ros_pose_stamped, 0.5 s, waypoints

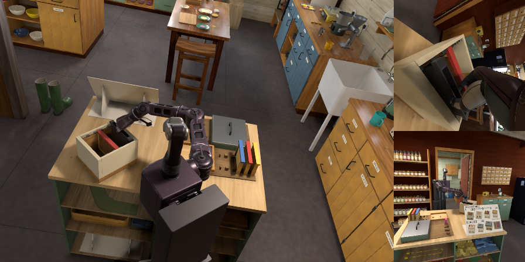R 611 -81 195, 50 4 -86, -16 99 -4, 9, tips 13 23 104, 13 54 106, 6 37 54, -8 35 48, -18 35 44. Base. Camera -508 460 1327, 54 -53 -65, -57 -80 17
pose: {position: {x: 0.6106, y: -0.0813, z: 0.1954}, orientation: {x: -0.085, y: 0.962, z: 0.000, w: 0.261}}
gripper: {position: 0.0092}
thumb: {thumb_x: 0.0130, thumb_y: 0.0235, thumb_z: 0.1043}
index: {index_x: 0.0126, index_y: 0.0536, index_z: 0.1058}
middle: {middle_x: 0.0059, middle_y: 0.0369, middle_z: 0.0544}
ring: {ring_x: -0.0082, ring_y: 0.0351, ring_z: 0.0484}
little: {little_x: -0.0183, little_y: 0.0349, little_z: 0.0438}
base: {forward: 0.0000, left: 0.0000, turn_left: 0.000}

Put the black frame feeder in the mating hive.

pose: {position: {x: 0.6100, y: -0.0814, z: 0.1909}, orientation: {x: -0.086, y: 0.961, z: -0.002, w: 0.261}}
gripper: {position: 0.0000}
thumb: {thumb_x: 0.0120, thumb_y: 0.0325, thumb_z: 0.1023}
index: {index_x: 0.0146, index_y: 0.0444, index_z: 0.1027}
middle: {middle_x: 0.0058, middle_y: 0.0369, middle_z: 0.0543}
ring: {ring_x: -0.0082, ring_y: 0.0352, ring_z: 0.0482}
little: {little_x: -0.0179, little_y: 0.0341, little_z: 0.0444}
base: {forward: -0.0003, left: -0.0001, turn_left: 0.000}
